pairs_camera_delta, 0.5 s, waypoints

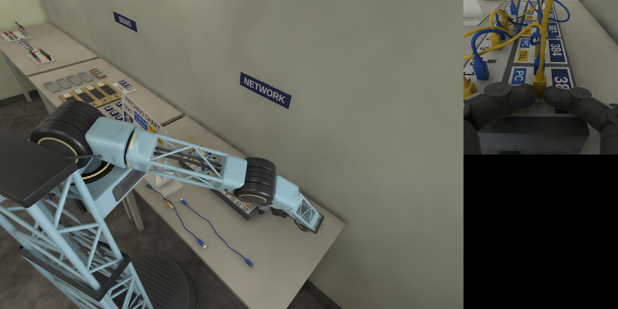R 137 194 1245, -71 -30 64, 69 -44 57, 7, tips 0 -17 158, 30 94 176, 0 13 160, -30 94 176. Base. Camera 1050, 6 -72 -69

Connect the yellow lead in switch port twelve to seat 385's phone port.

position x=-1 y=+3 z=+5 rotation rx=+0.0 ry=+0.0 rz=+0.0 grip=-7 thumb thumb_x=+0 thumb_y=+16 thumb_z=-10 index index_x=+0 index_y=+0 index_z=+0 middle middle_x=+0 middle_y=-23 middle_z=-15 ring ring_x=+0 ring_y=+1 ring_z=+0 | base forward=+0 left=+0 turn_left=+0.0
